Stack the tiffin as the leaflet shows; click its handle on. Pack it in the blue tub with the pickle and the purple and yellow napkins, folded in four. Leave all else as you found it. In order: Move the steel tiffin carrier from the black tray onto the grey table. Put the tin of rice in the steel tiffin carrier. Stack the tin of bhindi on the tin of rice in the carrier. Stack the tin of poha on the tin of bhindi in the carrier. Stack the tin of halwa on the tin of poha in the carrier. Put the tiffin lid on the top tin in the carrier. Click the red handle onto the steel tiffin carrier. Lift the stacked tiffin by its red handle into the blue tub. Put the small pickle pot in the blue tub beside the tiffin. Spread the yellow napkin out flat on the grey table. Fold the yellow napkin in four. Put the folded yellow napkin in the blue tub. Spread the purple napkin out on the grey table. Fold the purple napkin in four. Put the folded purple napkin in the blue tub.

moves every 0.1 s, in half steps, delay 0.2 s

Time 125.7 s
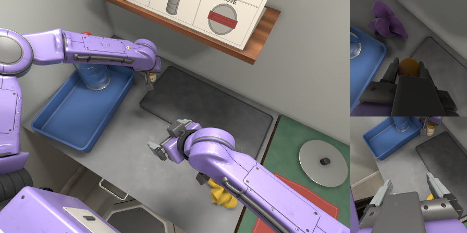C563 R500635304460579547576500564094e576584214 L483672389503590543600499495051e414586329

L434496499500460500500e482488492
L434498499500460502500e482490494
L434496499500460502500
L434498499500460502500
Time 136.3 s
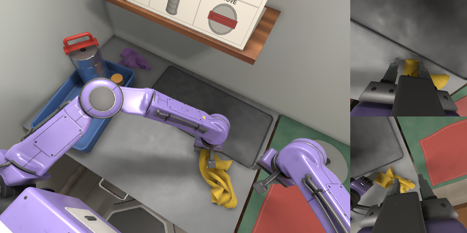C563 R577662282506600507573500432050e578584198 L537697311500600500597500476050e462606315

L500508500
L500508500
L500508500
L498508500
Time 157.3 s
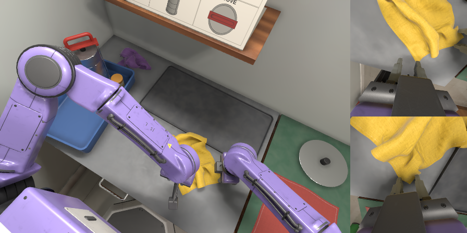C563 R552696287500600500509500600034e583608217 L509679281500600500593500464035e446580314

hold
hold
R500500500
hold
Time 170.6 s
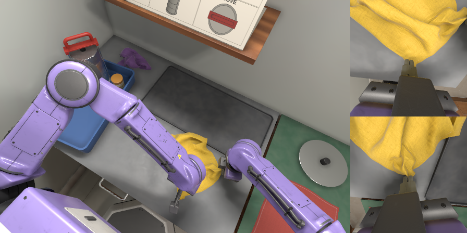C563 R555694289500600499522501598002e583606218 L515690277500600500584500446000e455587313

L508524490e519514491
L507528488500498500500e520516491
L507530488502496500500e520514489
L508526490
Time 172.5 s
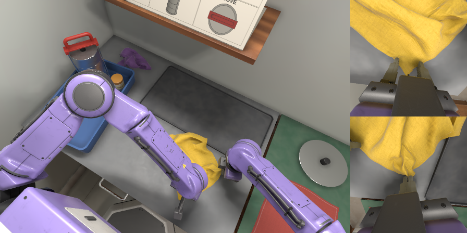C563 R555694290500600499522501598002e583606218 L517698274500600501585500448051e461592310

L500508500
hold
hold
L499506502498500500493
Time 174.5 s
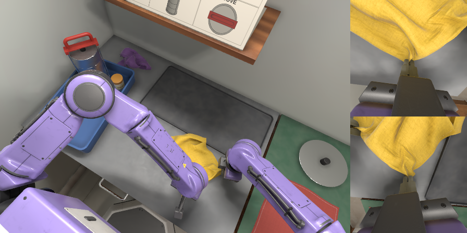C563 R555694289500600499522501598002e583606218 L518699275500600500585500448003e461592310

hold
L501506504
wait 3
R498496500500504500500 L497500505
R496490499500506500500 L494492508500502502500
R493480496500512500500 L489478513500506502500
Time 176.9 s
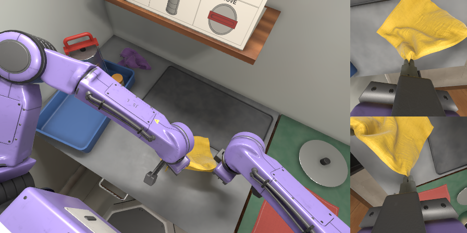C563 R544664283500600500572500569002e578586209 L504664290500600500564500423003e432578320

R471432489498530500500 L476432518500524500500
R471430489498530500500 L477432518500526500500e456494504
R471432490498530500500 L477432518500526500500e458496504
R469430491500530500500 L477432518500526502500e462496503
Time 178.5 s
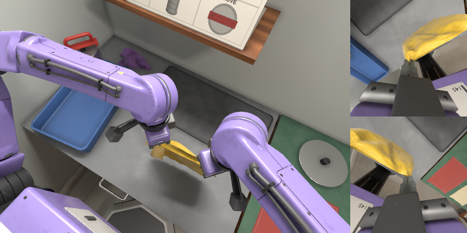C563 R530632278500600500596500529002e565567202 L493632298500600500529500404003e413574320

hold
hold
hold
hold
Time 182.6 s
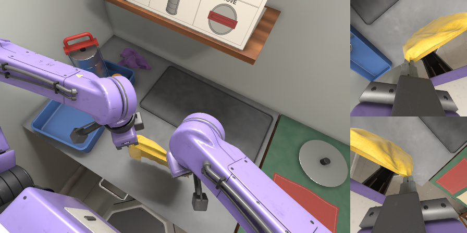C563 R513635278500600499596500529002e557562209 L475635298500600501529501404003e394578320

R506550492 L504550493
R518538490 L518538488
R529526485 L529526485
R539514482 L539516482
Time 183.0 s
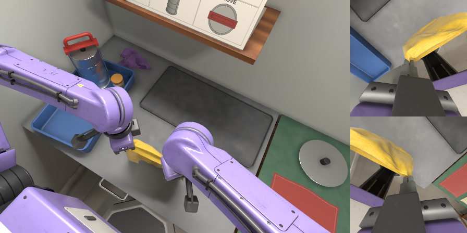C563 R510643278500600499596500529002e557564213 L473643298499600501529501404003e393581322

R547510481 L545510481
R549506480 L549506480e554490503
R549506480 L549506480
R549504480 L549506480
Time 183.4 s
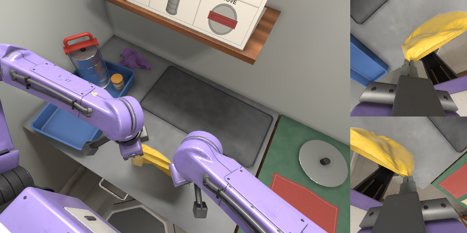C563 R516647275499600500596501529002e561566209 L478647295499600501529501404003e401579323

R547506481e528522462 L547504481
R545504481500500498500e527522465 L543504482
R539504482 L539504482
R530502489 L530504489
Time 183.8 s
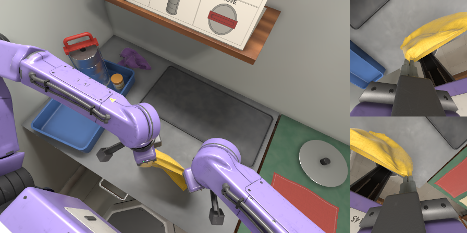C563 R523648272499600500596501529002e566568203 L485648293499600501529501404003e410578323

R520502491 L520504491
hold
hold
hold
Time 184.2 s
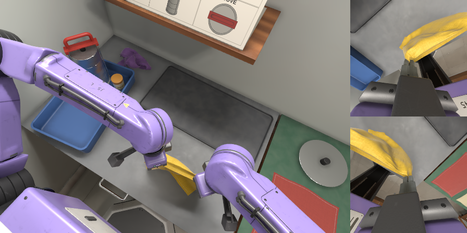C563 R529648270500600500596500529002e569571199 L492649290499600501529501404003e417577322

R500500500
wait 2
R503502503 L503500503
R506502509 L506500509
R512504518 L512504518
R516506525 L516506525
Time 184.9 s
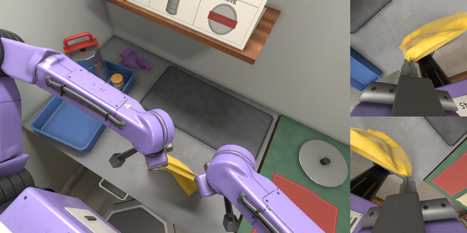C563 R530649270500600500596500529002e569571199 L493649290500600501529501404003e417577322

R522508534 L522508534e509518512
R525510537 L526510539
R531510542502500500500 L529510543500500498500
R531512542 L531510542
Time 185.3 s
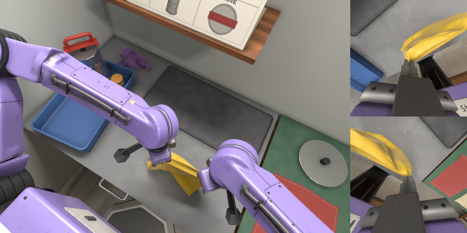C563 R533649273500600499596500529002e569572201 L495650293499600501529501404003e419578323

R531510542 L531510542
R528510541 L530510540
R528510539e507514527 L528508539
R525510535 L525508535
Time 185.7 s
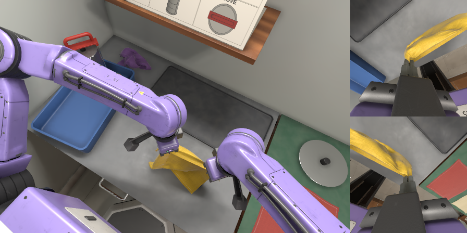C563 R537651280500600500596500529002e569573206 L500651300500600500529500404003e421581324

R519506526 L519506526
R512504518 L512504518e508512506
R506502509
hold
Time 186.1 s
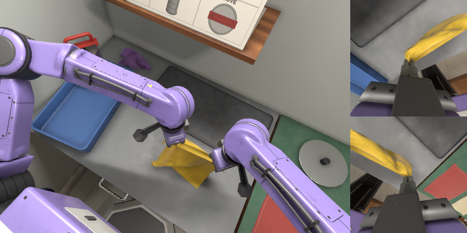C563 R541653285500600500596500529002e570575210 L504653306500600500529500404003e424583325

L500500502
hold
hold
hold
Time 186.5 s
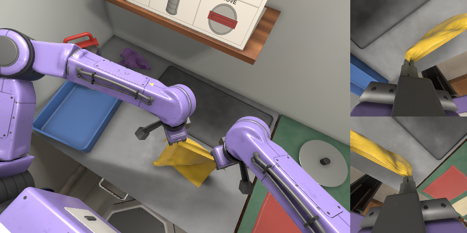C563 R543653287500600500596500529002e570575211 L505653307500600500529500404003e424584326

R497494497 L497496497500502500500
R492490494 L494490493500506500500
R487480487 L489480486500514500500
R481472480 L483472479498522500500
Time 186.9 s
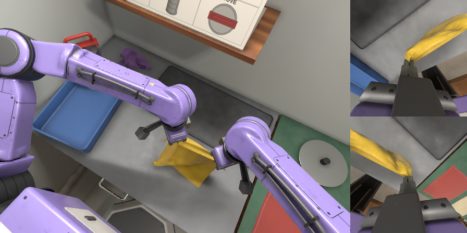C563 R542653287500600500596500529002e570575211 L505653307500600500528500404003e424584326

R477460473500500502500 L477462473498530500500
R472456470 L474456467500536500500
R471454466 L471454466500538500500
R469456466498498500500 L471458464500540502500e481492498
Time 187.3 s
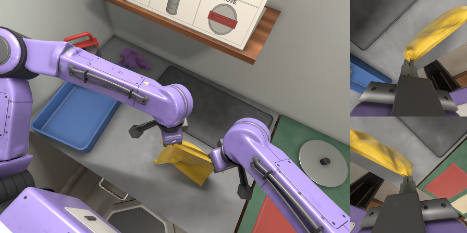C563 R540649284500600500596500529002e569573208 L503649304500600500518500402003e422582325

R471462466498496500500 L471464466499538502500e484498500
R472468468498492500500 L473470465499538502500e486500501
R472476468500488500500 L473476465500538500500
R471480466500486500500e503500477 L473480465500540500500
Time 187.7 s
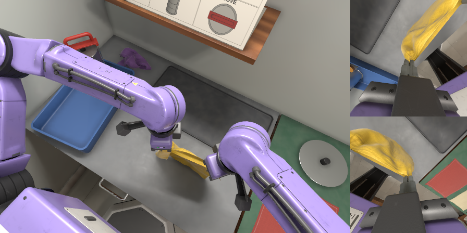C563 R534641278499600500595500531002e567570203 L497641298500600500494500400003e418581325

R471484466500486500500 L473482465500540500500
R473484465500486500500 L474484467500538500500
R477486471500486500500 L476486469500536502500
R479488474500488500500 L479488474500532500500
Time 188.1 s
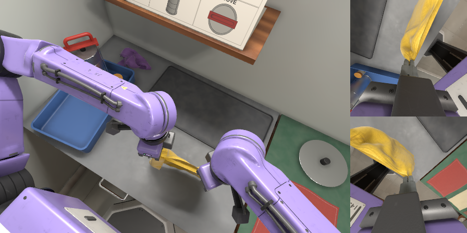C563 R530638273500600501593500538002e567570199 L493638292500600500472500404003e416581325

R483490479498490500500 L485490479499524502500
R488494484 L489494486498516500500
L494496491
R497498497500498500500 L497500497500504500500
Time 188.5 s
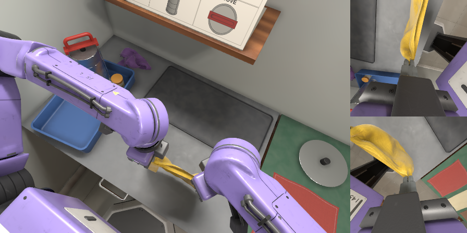C563 R526636268499600501590500544002e567569195 L490636288500600500456500410003e414580325

hold
L500500500
R500500500
hold
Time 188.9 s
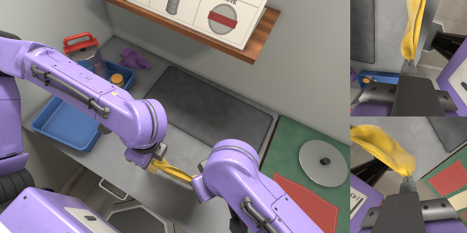C563 R526635268499600500589500545002e567569195 L489635287500600500453500411003e414580325

hold
hold
hold
hold
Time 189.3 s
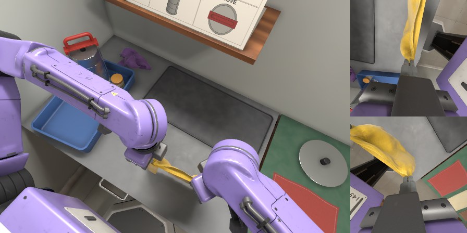C563 R526635268499600500589500545002e567569195 L489635287500600500454500411003e414580325

hold
hold
hold
hold
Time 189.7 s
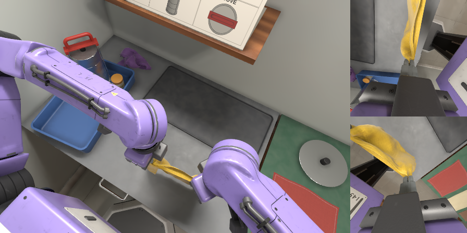C563 R526635268499600500589500545002e567569195 L489635287500600500454500411003e414580325

hold
hold
hold
hold
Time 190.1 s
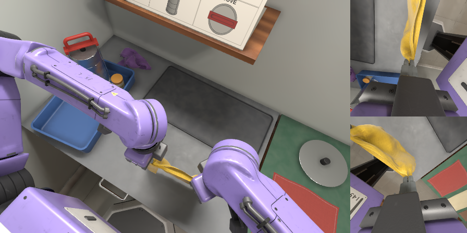C563 R526635268499600500589500545002e567569195 L489635287500600500454500411003e414580325

R497500497 L497500497e501506504
R494502493 L494502493
R489504486e505506497 L489504486
R485506479e509510496 L483504479500502500500
R479506472e513516495 L477506473
R478508468e510512491 L474508467
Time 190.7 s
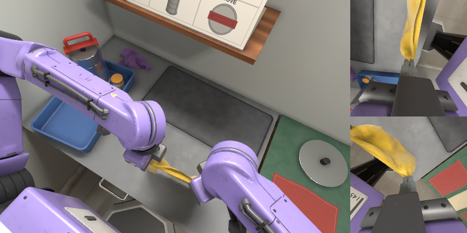C563 R525636267499600500589500545002e567569194 L489636286500600500454500411003e414581325

R478510468e504508493 L476510469
R481514474498500499500e501502494 L479512474
R490518486 L490518486
R499524496 L499524496
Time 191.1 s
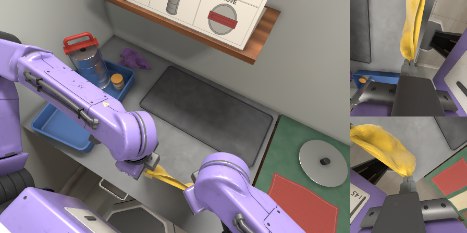C563 R522637263500600501589500545002e569571193 L485637282500600500453500412003e413580325

R508528508 L508528508
R516532517 L516532517
R520532522 L520532522
R523532525 L523532525502502500500
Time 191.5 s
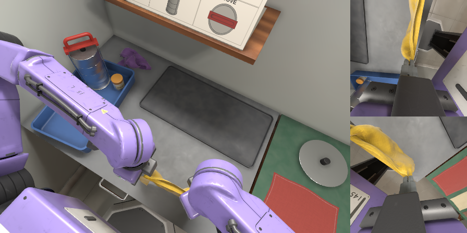C563 R521640261500600499589500545002e569572194 L484640280500600500453500412003e413581325

R523528527 L521528528
R523526529 L522526530
R524524531 L522522532e511524512
R522522532 L522522534
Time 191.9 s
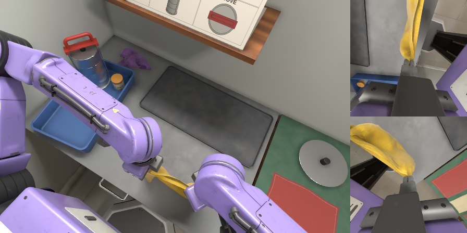C563 R524646265500600499589500545002e570573197 L487646284500600500452500412003e416584327

R522522534 L522522534
R522522534 L522522534
R522524532 L522524532
R522524532 L522524532
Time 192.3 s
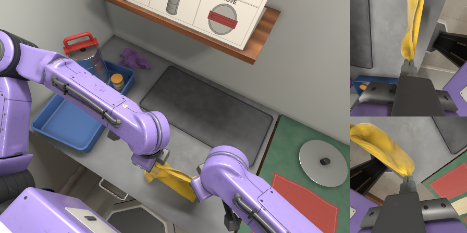C563 R528650270500600499589500545002e571575201 L491650289500600500452500412003e417588329

R522526530 L522526530
R522526532 L520526530
R520528530 L520528530e509526510
R517530529 L517530529e509528510
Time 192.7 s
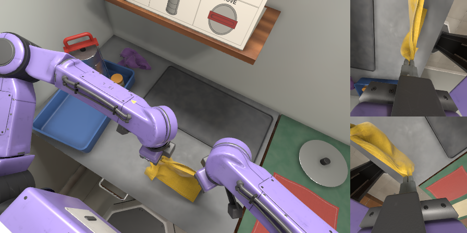C563 R531654275500600499589500545002e572576206 L495654295500600500452500412003e419590330

R517532529 L517532529e509528510
R517532529 L517532529
R517530529 L517532529
R517530527 L517532529
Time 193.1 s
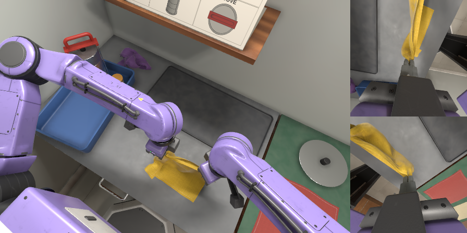C563 R535659280500600499589500545002e572578210 L498658300500600500452500412003e421595331

R517530527 L517532529
R517532527 L517530529
R517530527 L514528525
R514526523 L514526523
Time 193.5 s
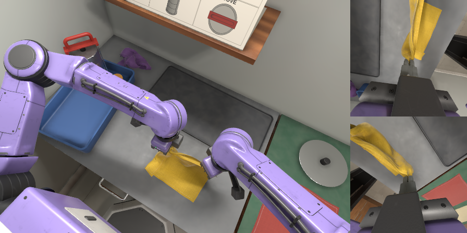C563 R537664285500600499589500545002e573581215 L501664304500600500452500412003e423598332

R510518518 L510520516
R507512511 L507512513
R503506505 L503506505e501514504
Le500508502
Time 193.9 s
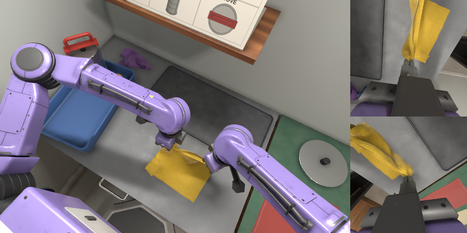C563 R540668289500600499589500545002e573583219 L503668309500600500452500412003e424601333

hold
hold
R501502504 L501502504
R504506507 L502506508
R505512513 L504512516
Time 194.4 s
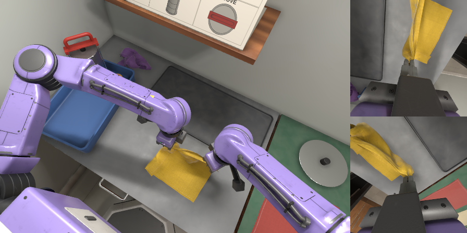C563 R540669290500600499589500545002e573583219 L504669309500600500452500412003e424602333

R507516519 L506518523
R508520525502498500500 L509522531500502500500
R507524529 L510526535
R507528531e501524529 L511528538500504500500
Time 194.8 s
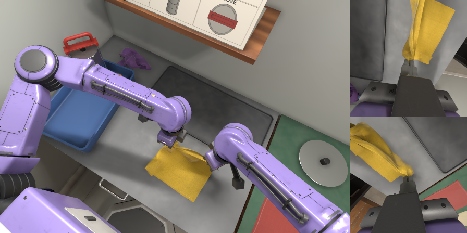C563 R541670291500600499589500545002e573584221 L504670311500600500452500412003e424603334

R510528533 L511530538
R510528533 L512530540e507532504
R510528533 L514530540500502500500e507532504
R510528533 L514530540500504500500e503528503
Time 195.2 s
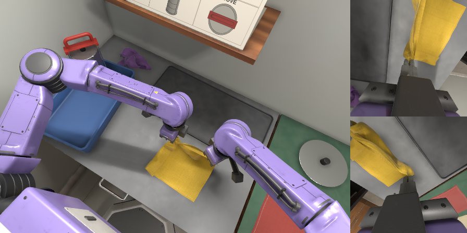C563 R542675296500600500589500546002e572587225 L506675317500600500451500413003e425606334

R510528533 L514530540
R509530531 L513532538501504498500
R509530531 L513530538501504498500
R507530529 L513530538502506500500
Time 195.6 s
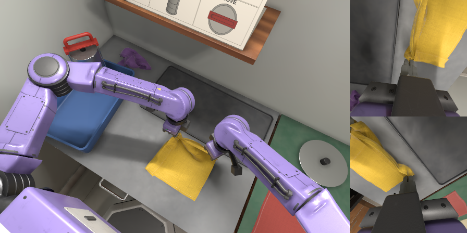C563 R544680302500600500589500546002e572591231 L508680324499600499450499414003e427611335

R507530529 L513530538500506500500
R507528527 L513528536
R508524525 L510524533500504500500
R507518519 L508518523
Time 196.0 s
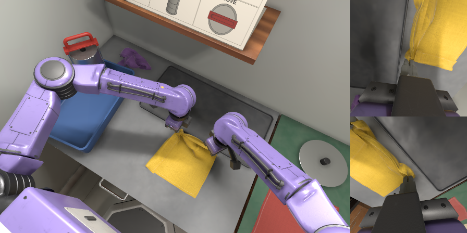C563 R545685307500600500589500546002e570594235 L511685330500600500447500415003e428614334

R503512512 L506512515e502516500
R501506506
L501504504
L500500502
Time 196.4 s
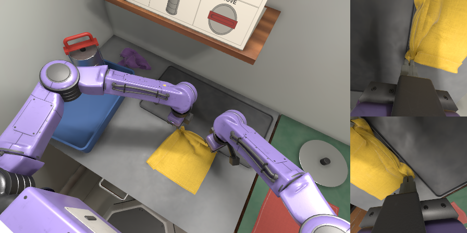C563 R546688311500600500589500546002e569597238 L512689335500600500446500416003e430617334

hold
hold
L500498500500500500537
hold
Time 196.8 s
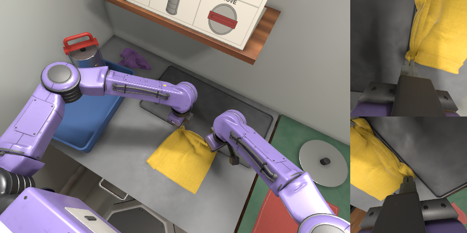C563 R546689311500600500589500546002e569597239 L512689335500600500446500416003e430618334

hold
R500500500
L498500500
L499500502
L497498505
L499494504
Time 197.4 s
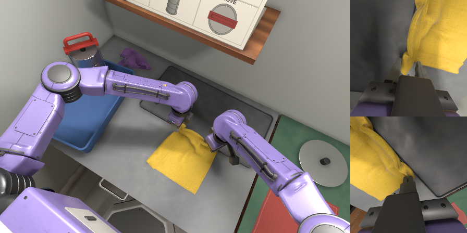C563 R546689311500600500589500546002e569597239 L512689335500600500446500416040e430618334

L499488504
L497478503
L495470503
L492464502
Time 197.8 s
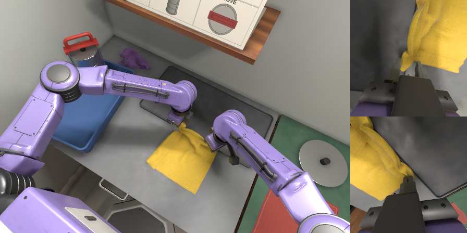C563 R546689311500600500589500546002e569597239 L512689336500600500446500416040e430617334

L489462496
L485462487
L476466477
L469470466500502500500e470486505
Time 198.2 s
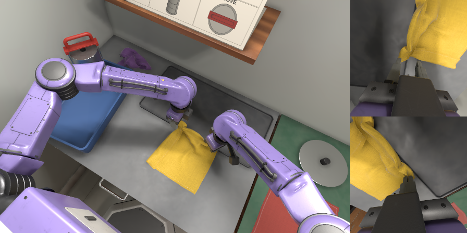C563 R546689311500600500589500546002e569597239 L511683336500600500446500416040e428614335

L466476461
L468478462
L474484467
L480488476
